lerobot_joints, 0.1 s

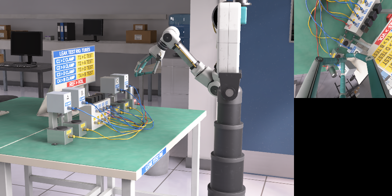R joints 1 26 21 133 26 -99 10, 496 -481 240, 62 -12 -78, 76 -13 63, 16, tips 0 7 190, 15 9 200, -16 9 200. Torso joints 467. Base. Camera -22 1854 562, 20 -96 -18, -98 -20 0
{"j1.pos": 1.1, "j2.pos": 26.1, "j3.pos": 20.9, "j4.pos": 132.6, "j5.pos": 26.4, "j6.pos": -98.9, "j7.pos": 10.2, "grip.pos": 9, "thumb_x.pos": 0.0, "thumb_y.pos": 6.7, "thumb_z.pos": 190.5, "index_x.pos": 15.3, "index_y.pos": 8.9, "index_z.pos": 199.6, "middle_x.pos": -16.0, "middle_y.pos": 8.8, "middle_z.pos": 199.6, "t1.pos": 467.0, "forward.pos": 0.0, "left.pos": 0.0, "turn_left.pos": 0.0}

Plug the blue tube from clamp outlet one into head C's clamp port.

{"j1.pos": -0.6, "j2.pos": 29.3, "j3.pos": 30.4, "j4.pos": 133.4, "j5.pos": 33.0, "j6.pos": -105.1, "j7.pos": 9.7, "grip.pos": 28, "thumb_x.pos": 0.0, "thumb_y.pos": -33.5, "thumb_z.pos": 199.7, "index_x.pos": 29.7, "index_y.pos": 17.1, "index_z.pos": 199.5, "middle_x.pos": -29.8, "middle_y.pos": 17.1, "middle_z.pos": 199.5, "t1.pos": 467.0, "forward.pos": 0.1, "left.pos": 0.0, "turn_left.pos": 0.0}
